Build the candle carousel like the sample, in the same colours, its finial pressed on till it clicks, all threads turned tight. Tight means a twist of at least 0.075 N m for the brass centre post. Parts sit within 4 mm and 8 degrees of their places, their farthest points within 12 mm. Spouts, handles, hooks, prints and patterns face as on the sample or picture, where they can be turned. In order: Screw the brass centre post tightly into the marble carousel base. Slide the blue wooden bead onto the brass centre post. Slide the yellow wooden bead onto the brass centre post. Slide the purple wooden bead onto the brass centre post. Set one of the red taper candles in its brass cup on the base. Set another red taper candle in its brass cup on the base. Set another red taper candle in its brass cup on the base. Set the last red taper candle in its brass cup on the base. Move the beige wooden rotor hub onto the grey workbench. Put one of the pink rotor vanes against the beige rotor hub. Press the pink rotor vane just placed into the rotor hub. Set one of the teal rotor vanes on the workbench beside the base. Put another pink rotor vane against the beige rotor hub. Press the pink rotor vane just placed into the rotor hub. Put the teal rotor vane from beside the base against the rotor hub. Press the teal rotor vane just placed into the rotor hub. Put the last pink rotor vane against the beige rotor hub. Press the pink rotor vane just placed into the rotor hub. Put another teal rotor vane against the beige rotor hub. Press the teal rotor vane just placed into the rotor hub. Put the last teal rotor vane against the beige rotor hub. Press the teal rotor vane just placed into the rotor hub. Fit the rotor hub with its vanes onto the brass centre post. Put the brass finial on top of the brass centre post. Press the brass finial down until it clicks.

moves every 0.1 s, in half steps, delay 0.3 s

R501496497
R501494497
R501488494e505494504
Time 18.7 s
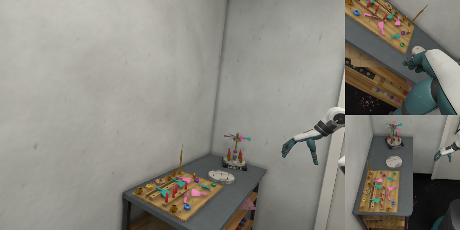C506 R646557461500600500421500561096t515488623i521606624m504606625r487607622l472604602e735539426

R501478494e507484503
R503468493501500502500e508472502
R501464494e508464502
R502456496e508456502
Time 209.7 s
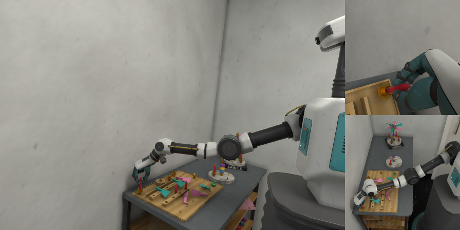C506 R473615493496599513401498484004t515536624i524555625m506555626r490543556l478541551e569552459

R505518497
R505512497
hold
hold
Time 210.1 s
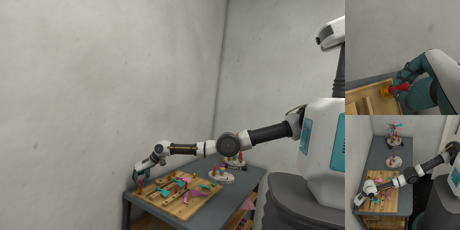C506 R472618493495599513401497484003t515537624i524555625m506555625r490543556l478541551e567548460

R505508497t501516494
R505502497t501514495i499494497m500493496
R509492499t501513496m500493497
R515480505t501512496i499495498m500494497
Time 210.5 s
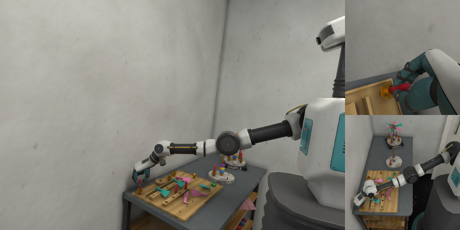C506 R472618493495599513401497484003t515537624i523555625m506555625r490543556l478541551e567547460

R529464519t500509497i499496499m500494498
R544454531t500507498i499497499m499495498
R564456544
R577458555t500509497i499496498m499494497
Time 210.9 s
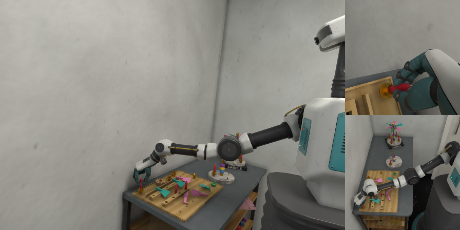C506 R474616494496599513401498484004t515536624i524555625m506556626r490543556l478541551e569553460

R584464562t501510497
R582468564498500501500i499495498m500494497
R586472566
R589472566t500510497
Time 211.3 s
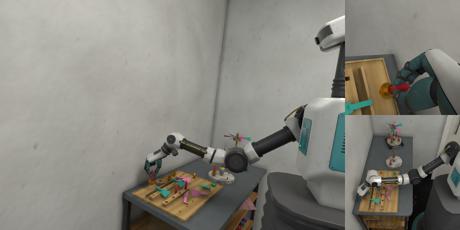C506 R488607505496599513401498484004t515536624i524555625m506555626r490543556l478541551e580566463

R586476563
R588478565
R585480564
R587480567
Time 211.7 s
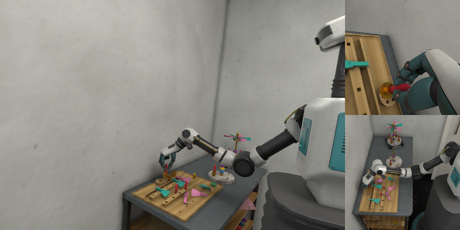C506 R506602519495599513401497484004t515536624i524555625m506555625r490543556l478541551e593573474

R589482566
R589484566
R586484563
R588486565
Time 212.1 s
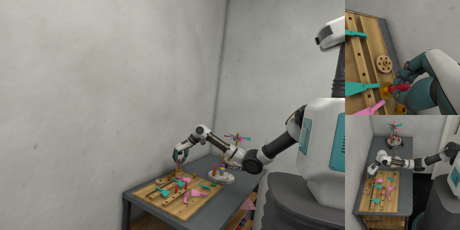C506 R524599533495599513401497484004t515536624i524555625m506555625r490543556l478541551e610574488

R588488565
R588490565
R588492565
R590494568
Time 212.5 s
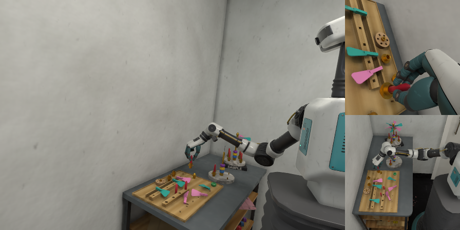C506 R543597548496599513401498484004t515536624i524555625m506555625r490543556l478541551e630568503

R586496566
R588500565
R589506566
R585510564
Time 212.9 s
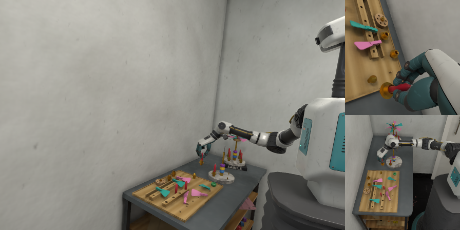C506 R561596562495599513401497484004t515536624i524555625m506555625r490543556l478541551e649553513

R579518559
R570526550t500508497i498496499m500495498
R553530537502498499500t500507498i498497499m500496498
R536528522
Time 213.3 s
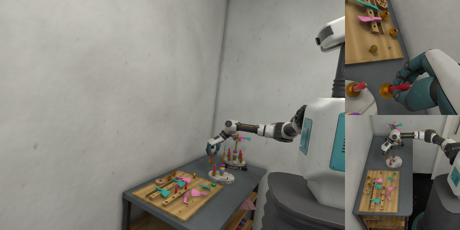C506 R579598577495599513401497484004t515536624i524555625m506555625r490543556l478541551e658540518

R517520508
R507510500
R501504494t500509497
Rt500510497i499495499m500495498
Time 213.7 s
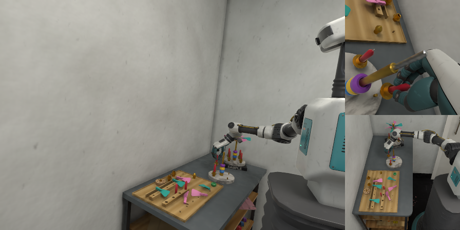C506 R589605585495599513401497483005t515536624i523555625m506555625r490543556l478541551e656541518

Rt500511497
R501494497i499495498
Rt500510497
hold
